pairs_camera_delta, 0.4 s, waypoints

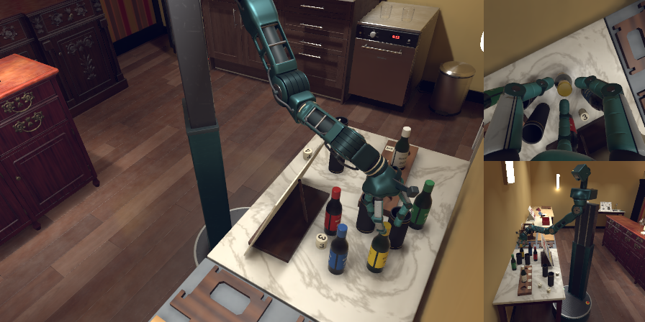R 372 161 955, 20 92 33, -98 17 13, 41, tips 0 -28 153, 25 14 153, -26 15 153. Base. Camera 946, -7 -77 -64

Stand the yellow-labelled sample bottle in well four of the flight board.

position x=+1 y=+11 z=+9 rotation rx=-0.1 ry=+0.1 rz=+0.0 grip=-4 thumb thumb_x=+0 thumb_y=+1 thumb_z=+0 index index_x=-1 index_y=-1 index_z=+0 middle middle_x=+1 middle_y=-1 middle_z=+0 | base forward=+0 left=+0 turn_left=+0.0
